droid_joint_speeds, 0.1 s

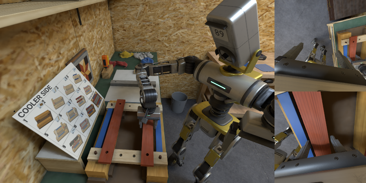R joints 80 35 -79 104 83 -96 13, 430 -121 140, 0 0 -100, 81 -59 0, 67. L joints 136 53 -104 98 -60 109 -106, 388 264 389, 0 0 -100, 46 -89 -1, 110. Torso joints 467. Base. Camera 729 268 737, -41 -69 -60, -85 52 -1

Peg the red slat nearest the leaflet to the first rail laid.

[0.11, 0.00, 0.09, 0.05, 0.13, -0.13, 0.05, 0.39, 0.00, 0.01, 0.00, 0.01, 0.00, 0.00, 0.00, 0.00, 0.000, 0.000, 0.000, 0.00]
